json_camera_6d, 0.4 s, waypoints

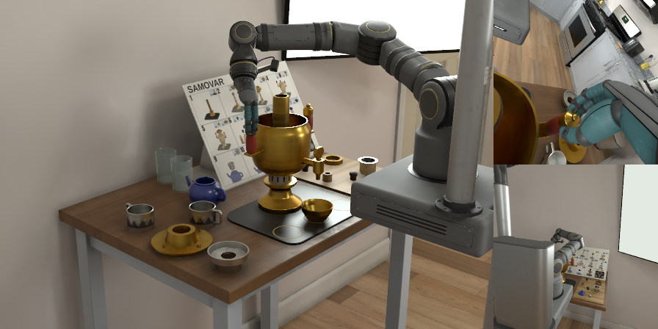R 8 -84 1652, 0 94 35, 5 34 -94, 21, tips 13 23 104, 20 56 105, 5 56 105. Base. Camera 730, -1 -94 -35
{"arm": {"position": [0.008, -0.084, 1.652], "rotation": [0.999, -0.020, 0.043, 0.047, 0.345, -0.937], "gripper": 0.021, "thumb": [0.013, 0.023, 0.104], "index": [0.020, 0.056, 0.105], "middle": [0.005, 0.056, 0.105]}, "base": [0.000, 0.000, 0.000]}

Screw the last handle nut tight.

{"arm": {"position": [0.008, -0.084, 1.652], "rotation": [0.964, 0.088, -0.251, -0.266, 0.335, -0.904], "gripper": 0.002, "thumb": [0.014, 0.038, 0.100], "index": [0.019, 0.048, 0.103], "middle": [0.005, 0.049, 0.102]}, "base": [0.000, 0.000, 0.000]}
